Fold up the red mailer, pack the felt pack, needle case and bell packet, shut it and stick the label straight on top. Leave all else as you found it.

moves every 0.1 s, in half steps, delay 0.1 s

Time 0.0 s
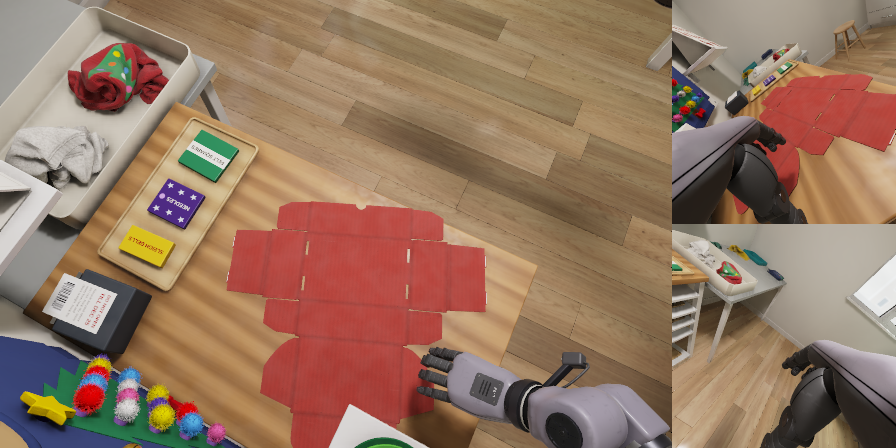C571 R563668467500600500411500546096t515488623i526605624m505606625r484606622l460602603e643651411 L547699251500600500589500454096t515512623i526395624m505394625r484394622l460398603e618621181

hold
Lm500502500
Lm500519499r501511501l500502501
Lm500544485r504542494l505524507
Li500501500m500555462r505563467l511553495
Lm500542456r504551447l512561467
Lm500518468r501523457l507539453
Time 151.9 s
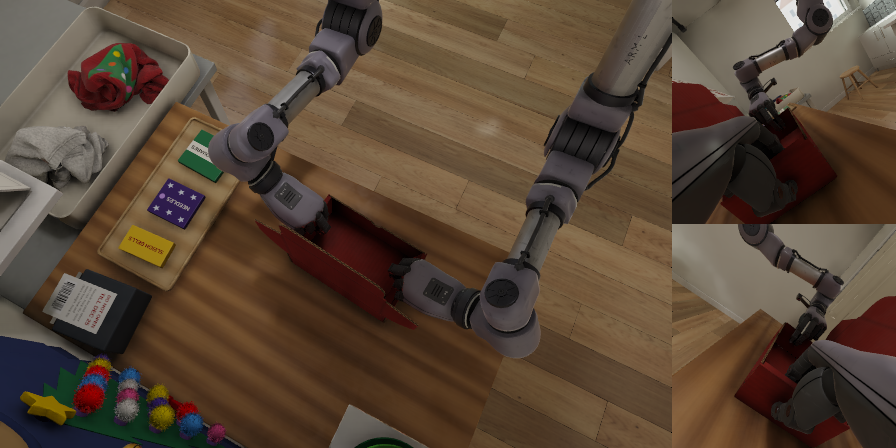C571 R485712323518597487580477444005t514534624i521554626m505555625r488543556l472540551e503668404 L528711294467592522576540449013t515468622i522440624m505440624r488458562l473462556e594666340

L509506496519500530500t501492498i499507498m500507498
L504504498506498509500t501491497i499507498m500507498r500500499
L500502500491500485500t501490497i499510497r500500499l500499499
Rt501508498i499490496m500497499 L498500503482500472500t501490497i499511497m500508497r500500499
L495500504481500470500t501488497i499511497m500509497r500500499
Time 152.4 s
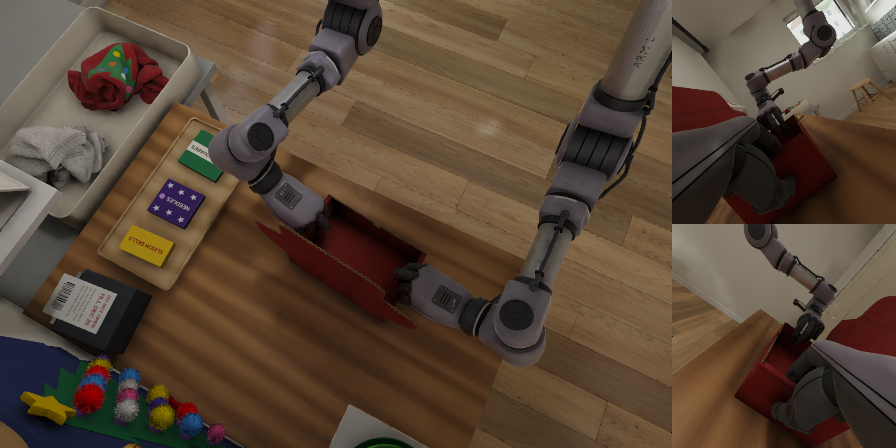C571 R485712323518597487580477444005t514534624i521554626m505555625r488543556l472540551e503668404 L528712293461588526573547451006t516464622i521443624m505443624r488459560l473461554e598665336

L495502504480500468500t501487496m500510496r500500499l500500499
L495504504480500468500t501485495i499511496m500510496
L495508504481500470500t501483494i499512496m500511496
L498514503485500474500t502482493m500511495r500499500
L499514502492500483500t502480492i499513495m500511495r500499500
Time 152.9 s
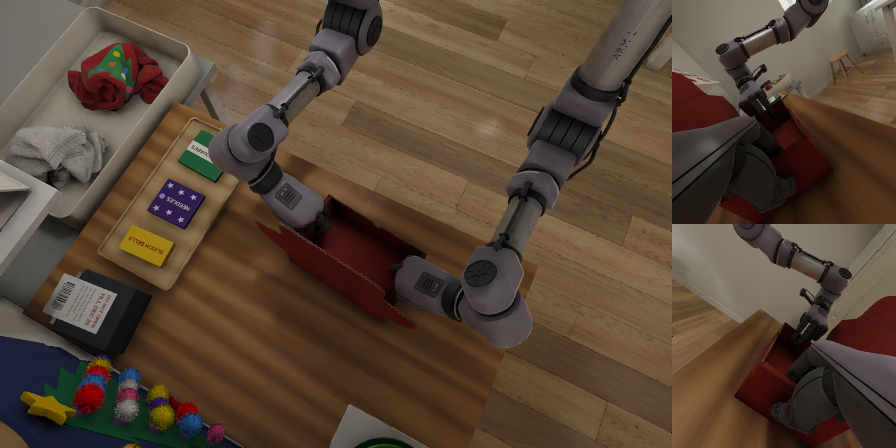C571 R485712323518597487580477444005t514534624i521554626m505555625r488543556l472540551e503668404 L528712294485598509582518445004t516464622i521445625m505445624r488459558l473461553e588667344

hold
Lt502478491i499514494m500513494l500499499
hold
L502512501499500497500t503477490r500500499l500499499
L502514501497500493500t502482493i499512495m500511495l500500499
L502516501494500487500t501485495i499510496m500509496l500500499
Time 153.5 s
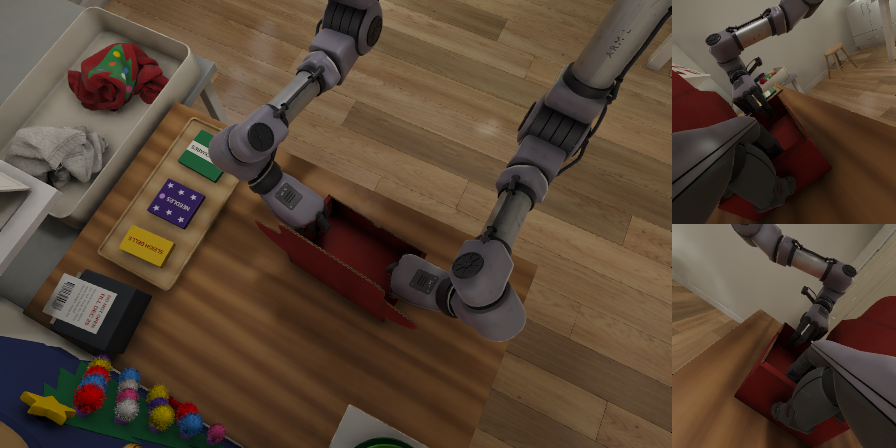C571 R485712323518597487580477444005t514534624i521554626m505555625r488543556l472540551e503668404 L528712294490599506582512444004t516464622i521445625m505445624r488458557l472460552e585667346

L501520503491500485500t501488496i499508497m500508497
L501520503491500485500t501490497i499507497m500507497r500499500
L503522502t500492498i499506498m500506498
L504524500t500492498m500505498
L506524501t500492498
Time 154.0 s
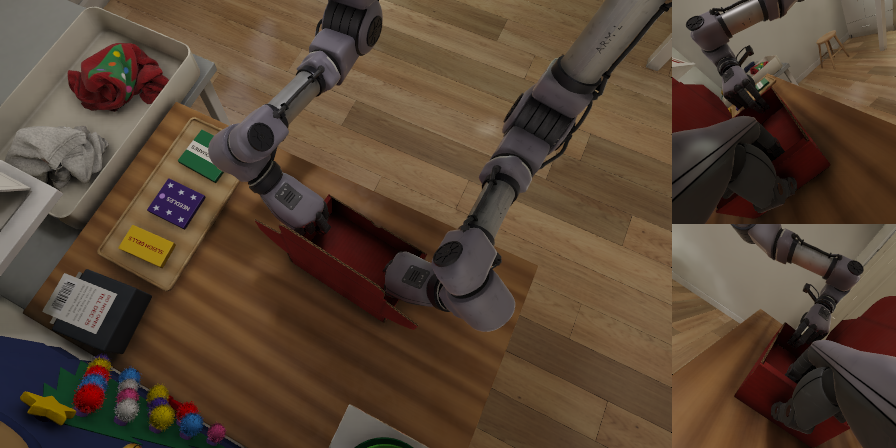C571 R485712323518597487580477444005t515534624i521554626m505555625r488543556l472540551e503668404 L527713294499600500582501443005t516465623i521446625m505446624r488457555l472460551e579667350

L506526501502498497500t500493498i500505499
L506528501m500504499
L507532500
Li500504498r500500502
hold
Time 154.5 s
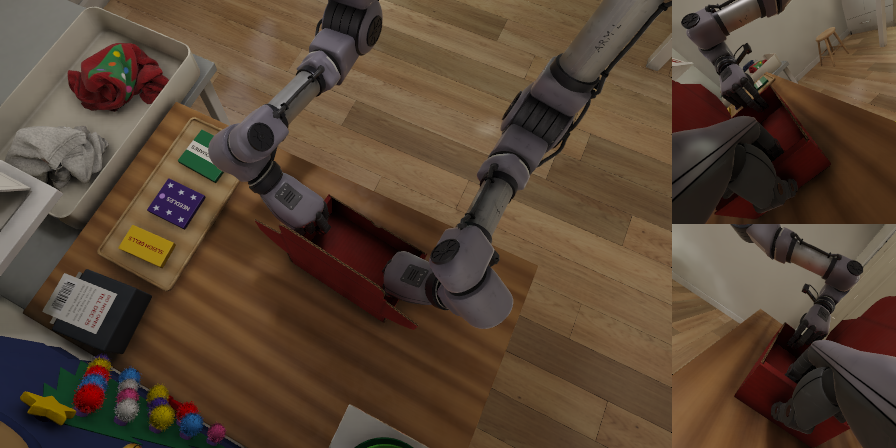C571 R485712323518597487580477444005t515534624i521554626m505555625r488543556l472540551e503668404 L527714294498600498582500443005t515467623i521447625m505447624r488457553l472460551e579667351

Lt500492498
Li500503499
Rt501507498i499493497m500498499 Lt500494498i500502499m500502499r500500502
Rt500502500i500498500m500499500 L510530499t500498500i500501500m500501500r500500501
Rt500499500i500501500m500501500 L510532499t500500499i500499500m500499500
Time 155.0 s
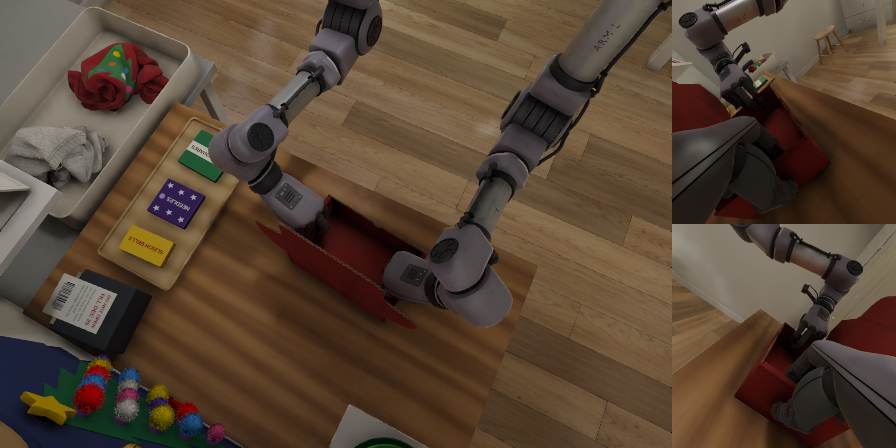C571 R485712323518597487580477444005t515534624i521554626m505555625r488543556l472540551e503668404 L527714294498600497582499443006t515467624i521447624m505447624r488457553l472460551e578667351

Lt501500500r500500501
Rt500499500m500501500 Lt500500499i500498500m500498500
R502506501t500499500i500501500m500501500 L513524498510498499500i500498500m500498500r500500501
R502504501t500497500i500503500m500503500 L515520498512498500500t500501500i500496500m500496500
R502500501t500493500i501511500m500507500r500499502l500499502 L515510498513498501500t500505500i501491500m500491500r500500505l500501502
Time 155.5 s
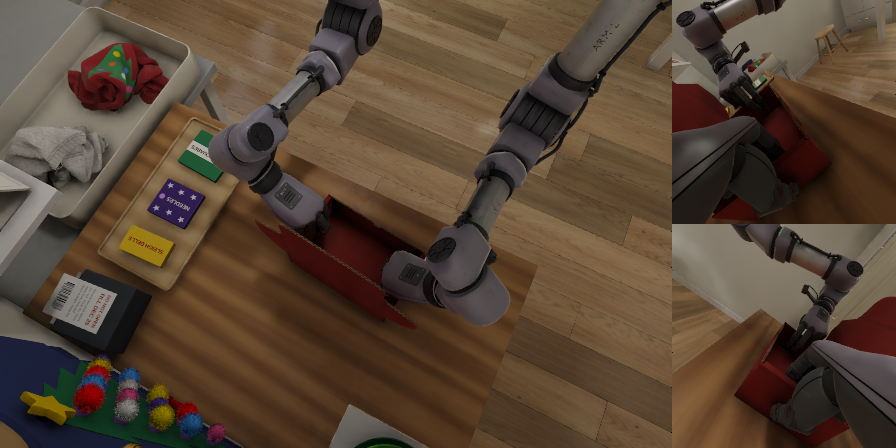C571 R484712323518597486580477444009t514532625i521556626m505557626r488544556l472540551e503668404 L526714294498600496582499443011t515471624i521445624m505445624r488458551l472460551e578667351

R501494503t500491500i501513500m500510500r500497506l501498505 L514500500512498503500t500510501i501487501m500487501r500502510l500501504
R500490504t501491500i501513499m500511500l501498506 L508488503511498505500i501489501m500489501r500502511l500501504
R500488504t501495500i501506499m500507500r500498508l500499505 L505480503508498505500t500504501m500493501r500501513l500501505
R499492502t500499500r500499505l500500504 L502482501507498504500t500499500i500497500r500500510l500501504
Rt500502500i500499500 Lt500497500r500500505l500501503
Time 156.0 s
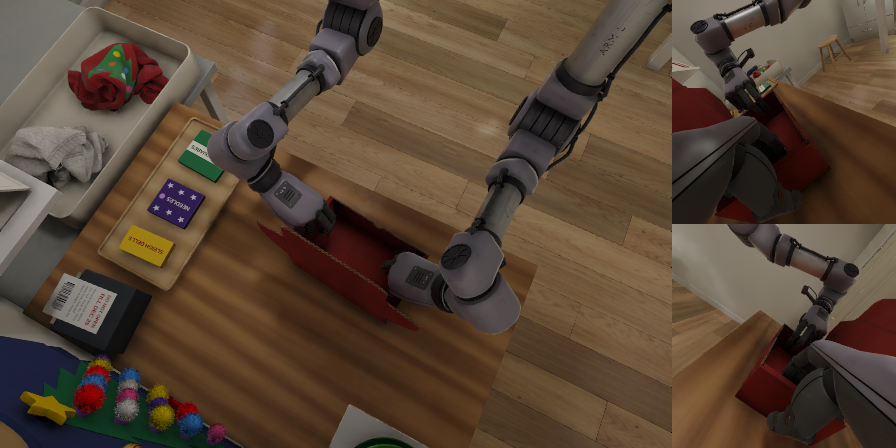C571 R485710323518597487580477444033t515522625i523571626m505570626r489541563l473538557e503668404 L528712294495600502582505444034t515480625i522431625m505431625r489460563l473461556e582667348

Rt500502500 Lt500497500r500501500
Ll500500501
hold
hold
hold
R500502500
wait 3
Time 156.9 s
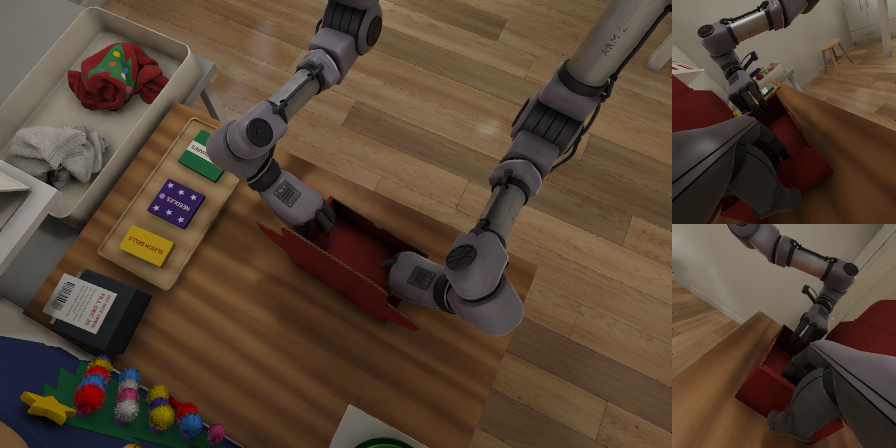C571 R484710323519597487580477444031t515524625i523570626m505570626r489540566l473538559e503668404 L528710294494600504583507444032t515477625i523430625m505430625r489460566l473462559e582667348

R500474500 L500472500504500505500
R500448500 L501444498506500509500
R501438498 L503432495507498511500
R499444502500504500500 L507440497507496511500
R493448515503514502500 L517448499505486508500
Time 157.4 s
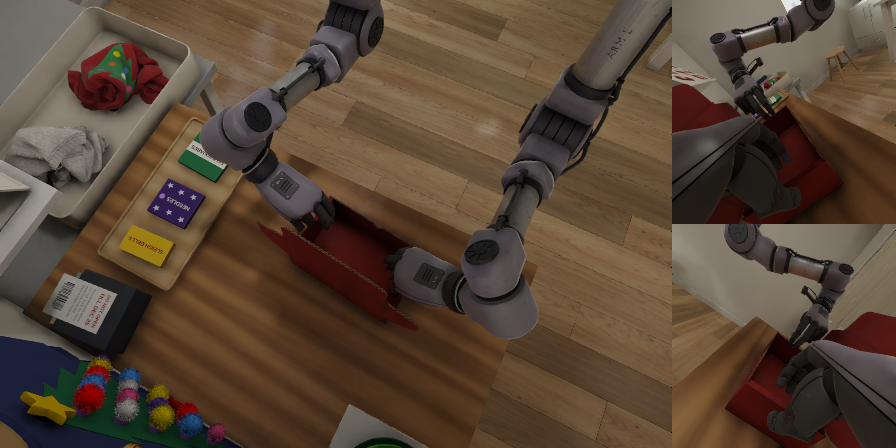C571 R484700323518597487579477444031t515524625i523570626m505570626r489540566l473538559e504668403 L528700294488599508583514445032t515477625i523430625m505430625r489460566l473462559e585667345

R487452529505524503500 L534454498502476501500
R475456552506528506500 L560458495499470497500
R464462569506528506500 L579460495499470497500
R463470571504524505500 L580468496501476498500
R468480563503520502500 L570480497500482500500
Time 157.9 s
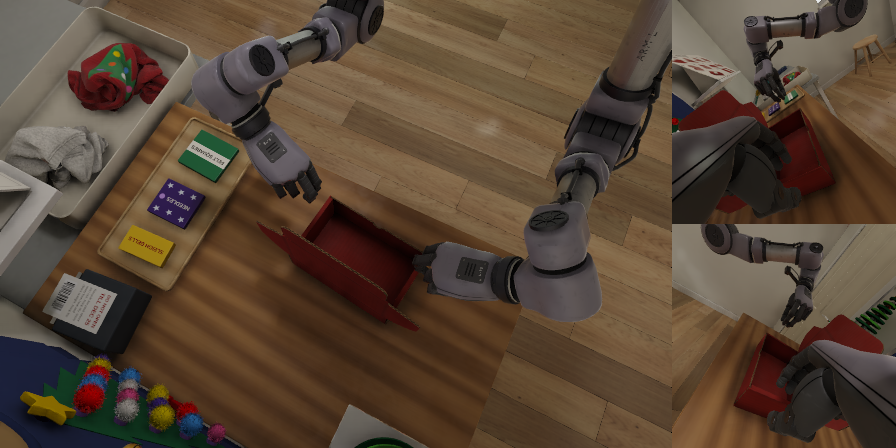C571 R478688335511599487566483427031t515524625i523570626m505570626r489540566l473538559e504670412 L541688292486599505592515465032t515477625i523430625m505430625r489460566l473462559e604668344

R470484556503516502500 L564486492498484499500
R473486551503514502500 L561488493498486499500
R483492532503508502500 L537492497500492500500
R493498512 L513498498
hold
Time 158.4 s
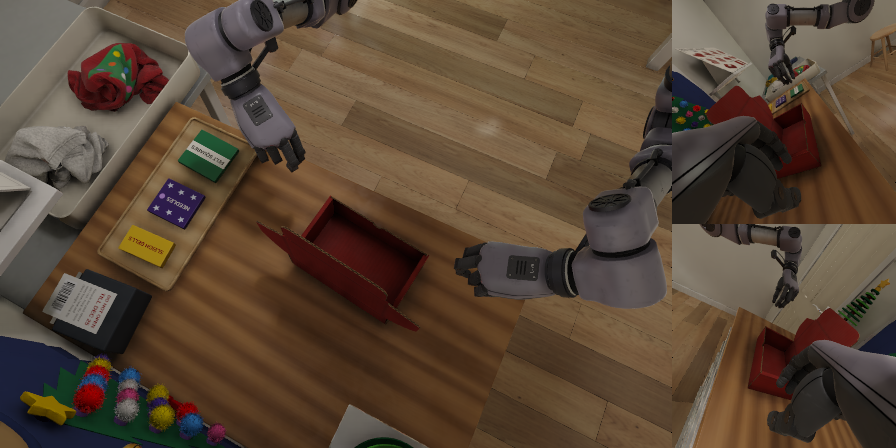C571 R472685347508599489558486419031t515524625i523570626m505570626r489540566l473538559e495670431 L555684291487599503596514475032t515477625i523430625m505430625r489460566l473462559e631660342

hold
L502500501 B500501500
B499509504
B498524509
B497540515
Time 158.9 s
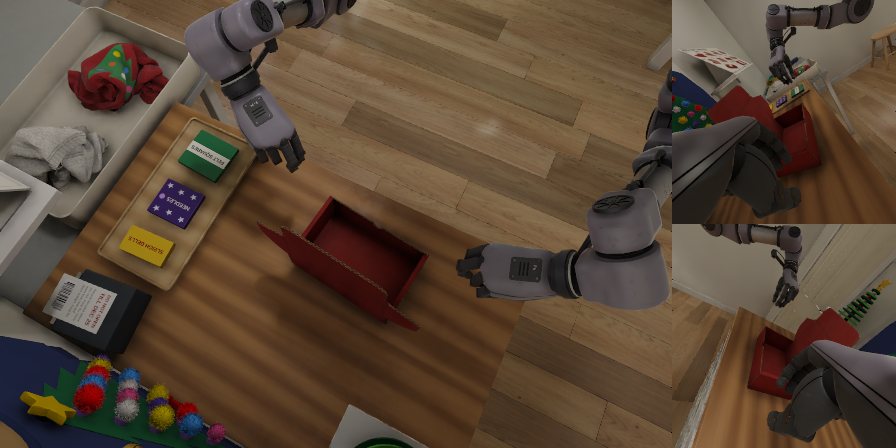C571 R474684346508599489558486420031t515524625i523570626m505570626r489540566l473538559e495670431 L556685290486599503596514475032t515477625i523430625m505430625r489460566l473462559e633660341

B496551520
B495553521
B496547518
B497536514
B498519508
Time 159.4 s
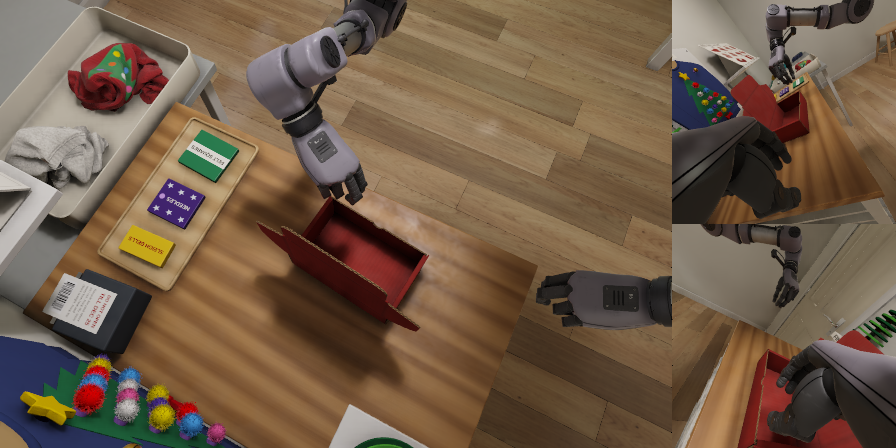C571 R501685330509599490563486424031t515524625i523570626m505570626r489540566l473538559e515670416 L587684279486599502597514482032t515477625i523430625m505430625r489460566l473462559e658660336

hold
hold
hold
hold
hold
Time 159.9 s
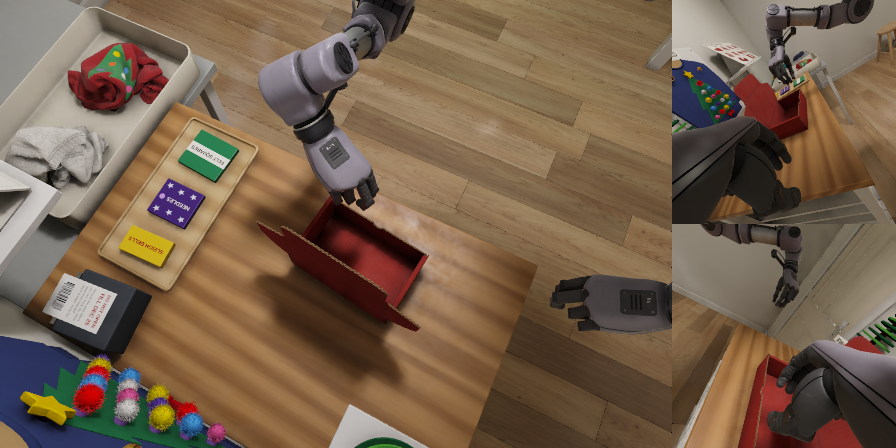C571 R503685328509599490564486424031t515524625i523570626m505570626r489540566l473538559e519670414 L590684278486599502597514482032t515477625i523430625m505430625r489460566l473462559e663660335

hold
R455506512500520507500t500498500i500502500m500502500
R410514524500540514500t500494500i501505500m500505500
R385516537500548519500t500491500i501509500m500508500
R385516537500550519500t500489500i501510500m500510500
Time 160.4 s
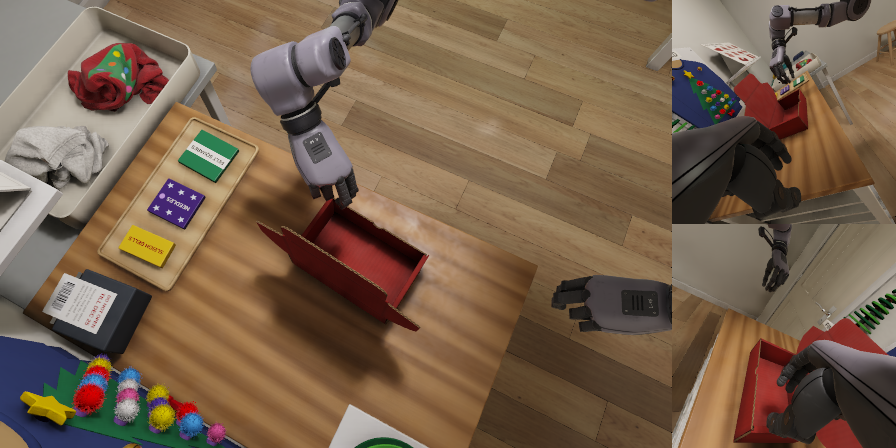C571 R489687332499599489547491412041t515519625i523575626m505575626r489540566l473538559e508667426 L590684279486599502597514482032t515477625i523430625m505430625r489460566l473462559e663660335

R389516539498550518500t500489500i501511500m500511500
R387516545498550518500t500489500i501511500m500511500
R385514553500550512500t500489500i501511500m500511500
R378514561501552506500t500488500i501511500m500511500
R368514569502552501500t500488500i501511500m500511500
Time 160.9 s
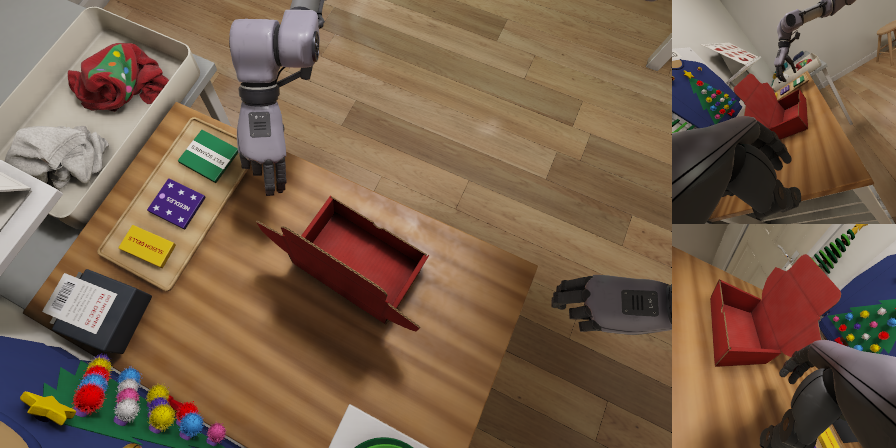C571 R462690343485599493510495401072t515504625i524591626m505590626r489540566l473538559e493654445 L591684278486599502597514482032t515477625i523430625m505430625r489460566l473462559e663660335

R366512572500550500500t500489499m500511499
R369512571501552498500t500490498i501509498m500511499
R381512563501552498500i501506499
R412514547501550498500m500504500
R442518532500548500500
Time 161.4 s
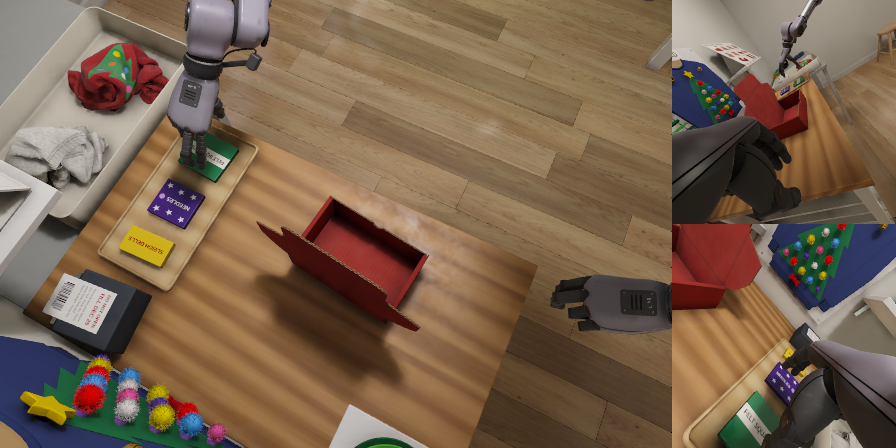C571 R430693361485599502465496406096t515488623i526605624m505606625r489540566l473538559e469622458 L590685278486599502597514482032t515477625i523430625m505430625r489460566l473462559e663660335

R471524517500532500500
R490528505
R500518500
hold
R500500500
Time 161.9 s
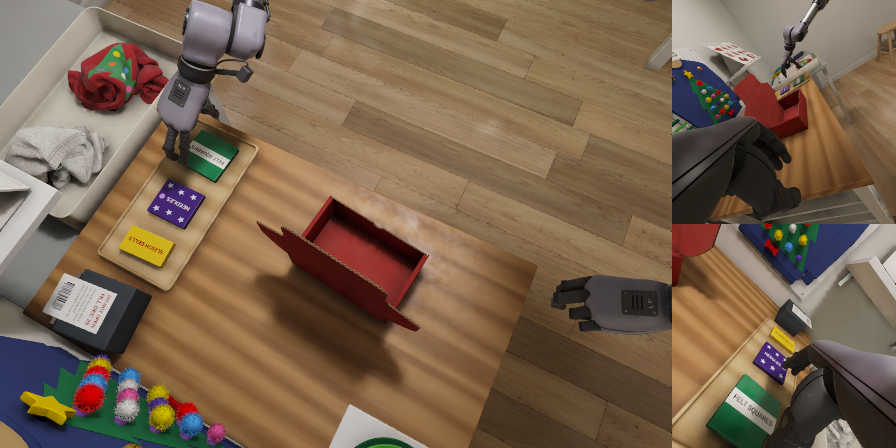C571 R425698365486599504449497414096t515488623i526605624m505607625r489540566l473538559e474630457 L590684278486599502597514482032t515477625i523430625m505430625r489460566l473462559e663660335

hold
R500504500
R501526503
R501548506
R504558505
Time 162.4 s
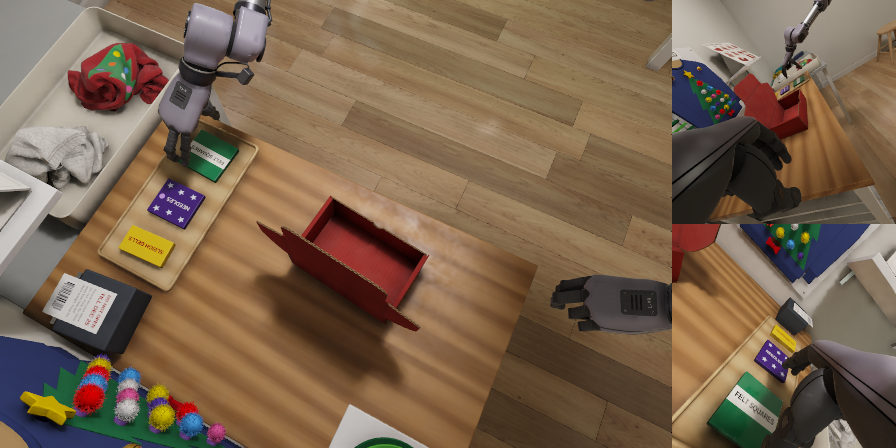C571 R425702365486599504449497414096t515488623i526605624m505607625r489540566l473538559e476633457 L590685278486599502597514482032t515477625i523430625m505430625r489460566l473462559e663660335

R502554504
R502546501
R500542500
R500536500
R500530500
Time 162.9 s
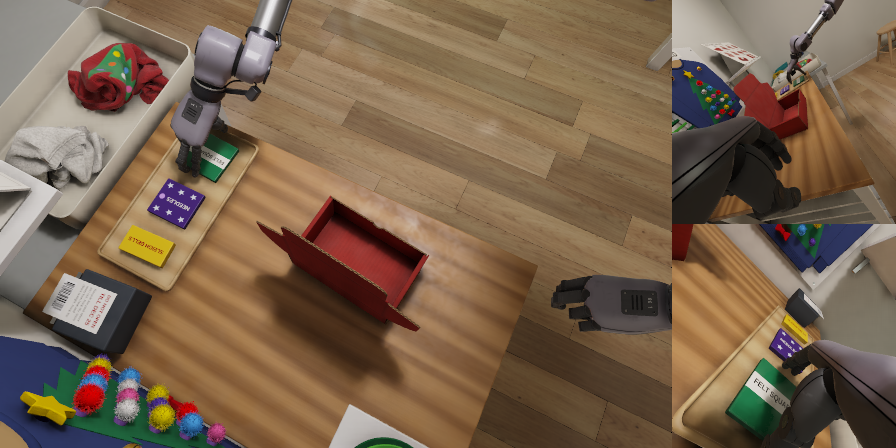C571 R426715366486599504449497414096t515488623i526605624m505607625r489540566l473538559e486646452 L590684278486599502597514482032t515477625i523430625m505430625r489460566l473462559e663660335

R500518500
hold
R502508504t502503501
hold
Rt502505501i500499500m500498500
Rt501507502i500495501m500495500
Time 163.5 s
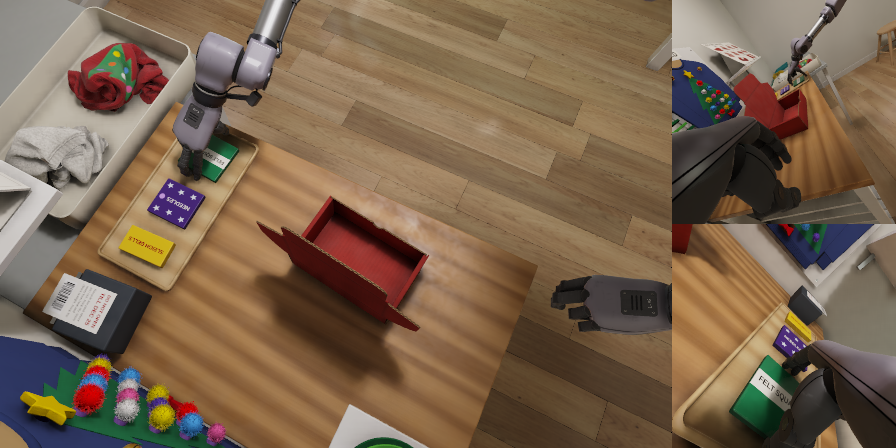C571 R425717365487599505449497414096t514485622i526605624m505607625r489540566l473538559e488649449 L590685278486599502597514482032t515477625i523430625m505430625r489460566l473462559e663660335

R501506503t501510502m500495500
R501506503t501513502i499493500m500494500
Rm500494500
Rt501506502i500495500m500494500
Ri499494500m500494500
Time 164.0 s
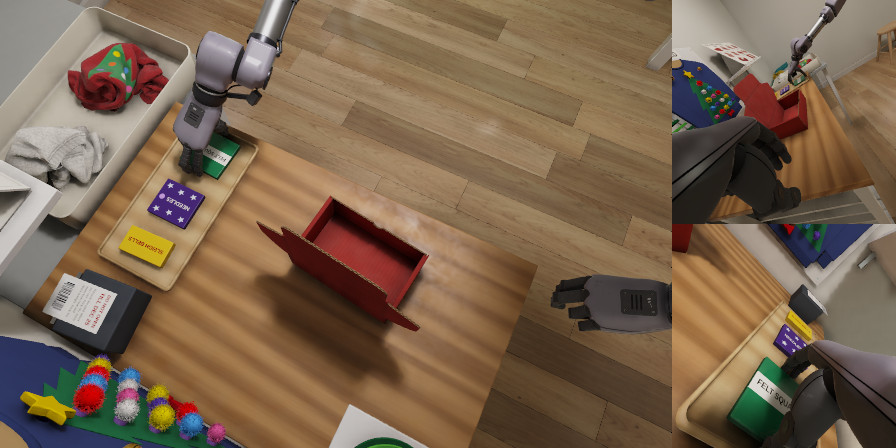C571 R426717366487599506448498414092t514491623i525597625m505599625r489540566l473538559e488649450 L590685279486599502597514482032t515477625i523430625m505430625r489460566l473462559e663660335

Ri499494500m500495500
Rt501505501i499495500m500495500
Rt501506502i499494500m500495500
Ri500499500m500495500
Rm500495500
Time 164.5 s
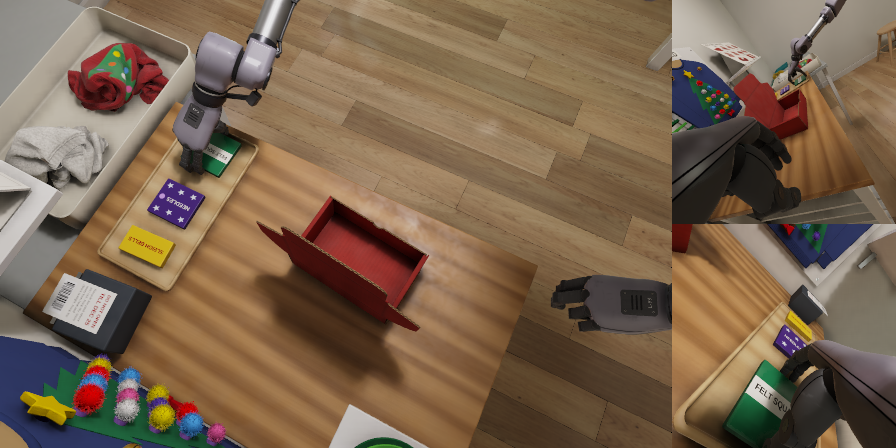C571 R426717365487599505449498414088t514487622i524590625m505591625r489540566l473538559e488649449 L590685278486599502597514482032t515477625i523430625m505430625r489460566l473462559e663660335

Rt501510503i500498500m500499500
Rt501516504i500494501m500497500r500500498l500500498
Rt502521504i499492500m500494499r500500497
Rt502522504i499492500l500500497
R501504503m500493500r500500497
R501492503r500500497l500500498
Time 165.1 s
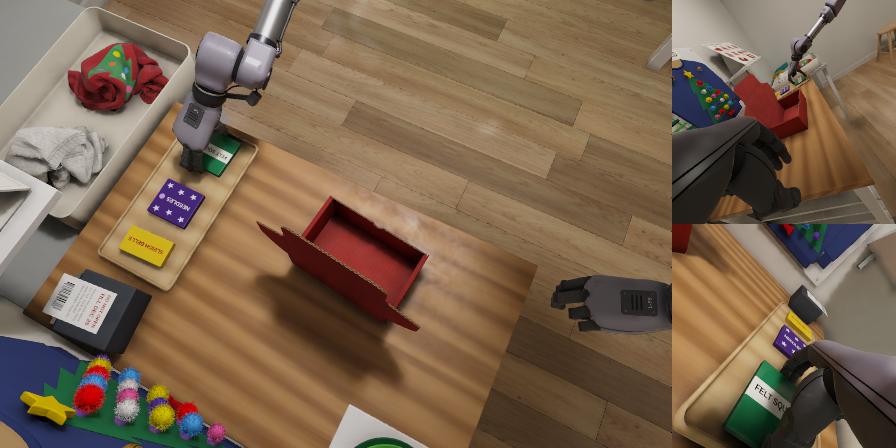C571 R426717365487599506449498414085t513489623i524588625m505589625r489540563l473538557e488649449 L590684278486599502597514482032t515477625i523430625m505430625r489460566l473462559e663660335

R499476502l500500498
R500456500t501519503r500500497l500500498
R498442499
R499436502i499490500m500492499r500501497l500501498
R499442502
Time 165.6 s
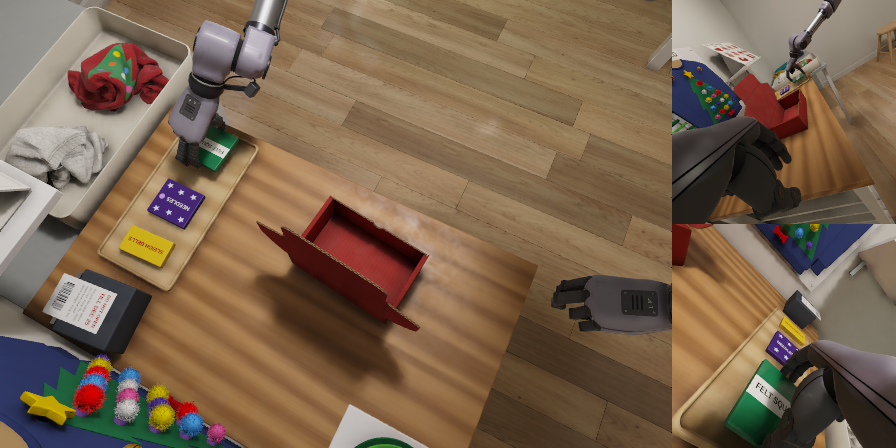C571 R426709366486599504449497414084t514491624i524590625m505590626r489540559l473538554e482642454 L590684278486599502597514482032t515477625i523430625m505430625r489460566l473462559e663660335

R500462500
Rt501517503r500501499l500501498
hold
R500500500
R507498497500496500500r500501499
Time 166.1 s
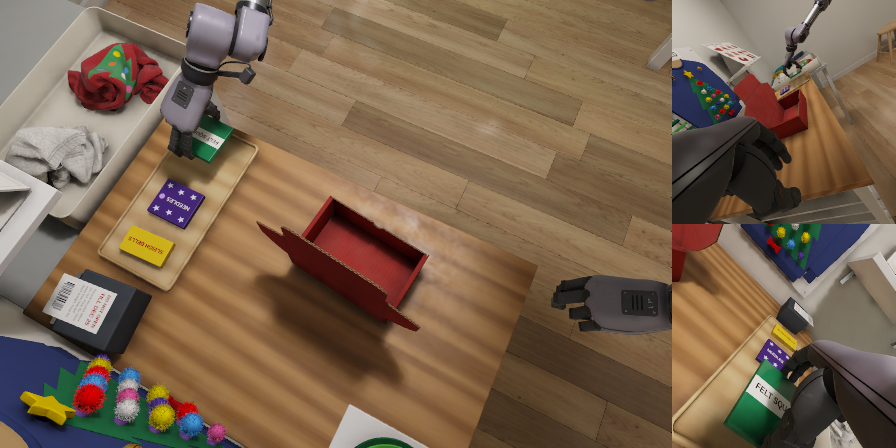C571 R426701366486599504449497414084t514491624i524589625m505590625r488542557l472540551e476633457 L590684278486599502597514482032t515477625i523430625m505430625r489460566l473462559e663660335

R547490477500478500500
R587480458500460500500
R608476447500452500500
R612476445500448500500
R609480445500448500500
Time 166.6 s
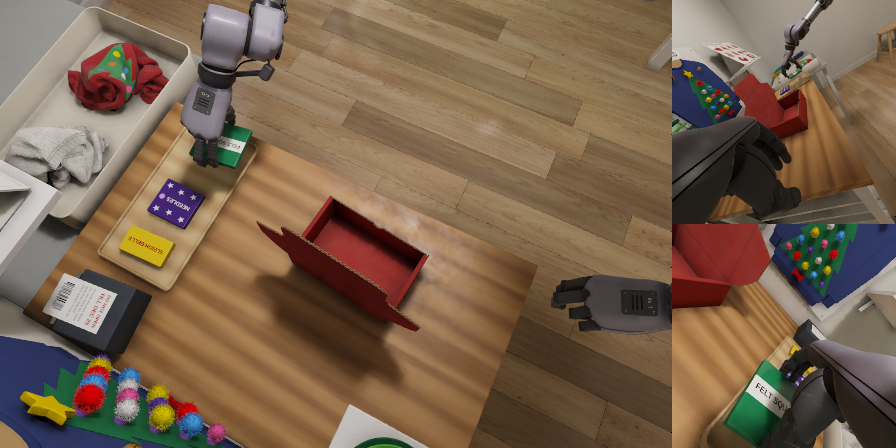C571 R440698358485599501469497405084t514491624i524589625m505590625r488543556l472540551e479636457 L590684278486599502597514482032t515477625i523430625m505430625r489460566l473462559e663660335

R605484448499448497500
R604486447499448497500
R601490447501446498500
R595496441501444498500
R588498434501438498500
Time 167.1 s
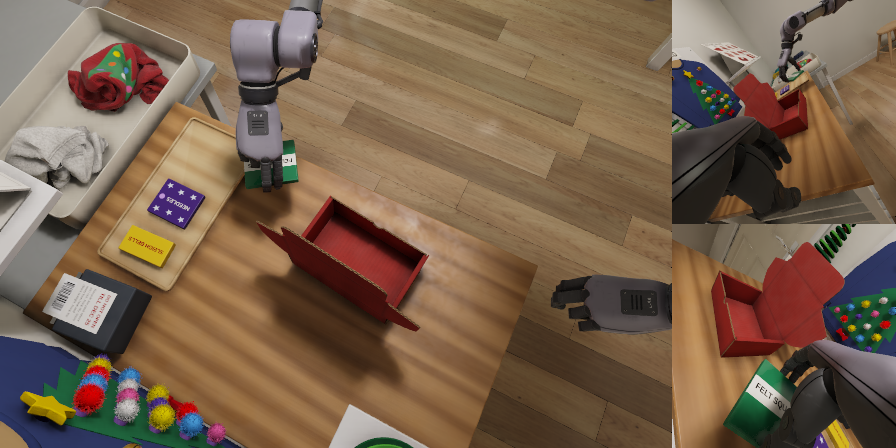C571 R467694344486599495515497401084t514491624i524589625m505590625r488543556l472540551e495655446 L590684278486599502597514482032t515477625i523430625m505430625r489460566l473462559e663660335

R575500422501436498500t500517503
R568500410499434497500
R566500402499434497500
R566502402500436500500
R571514412500452500500
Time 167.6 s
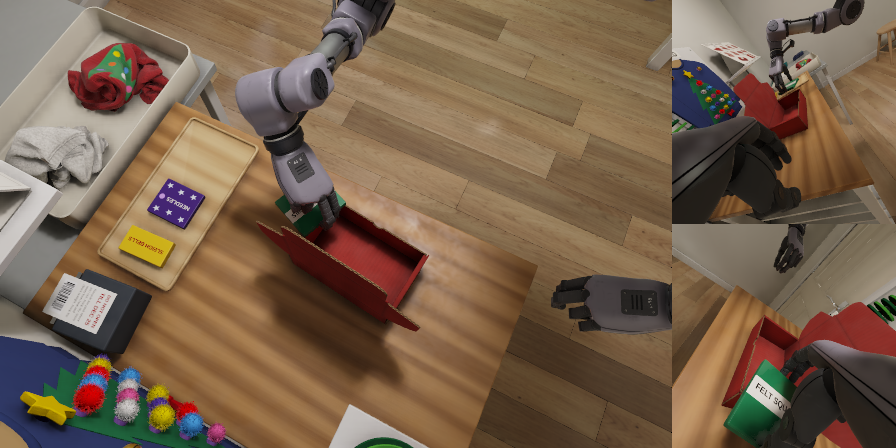C571 R486694323492599488566497425084t513491624i524589625m505590625r488543556l472540551e511669411 L590684278486599502597514482032t515477625i523430625m505430625r489460566l473462559e663660335

R575532424500468500500
R553562456
R524584484500496500500
R503592499
R499584502
